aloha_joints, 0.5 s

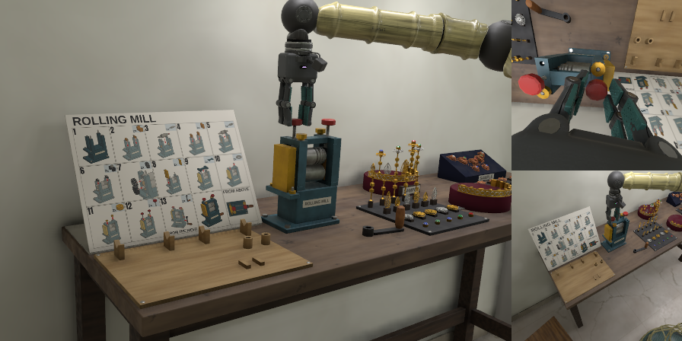R joints 124 58 65 91 108 95 75, 764 -439 257, 0 0 -100, 71 70 0, 38. Torso joints 542. Base. Camera 369 740 400, 37 -90 -22, -92 -39 4
[2.165, 1.008, 1.136, 1.581, 1.876, 1.650, 1.311, 0.34, 0.542, 0.000, 0.000, 0.000]

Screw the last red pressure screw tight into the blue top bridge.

[2.156, 1.010, 1.147, 1.582, 1.872, 1.653, 1.229, 0.38, 0.542, 0.000, 0.000, 0.000]
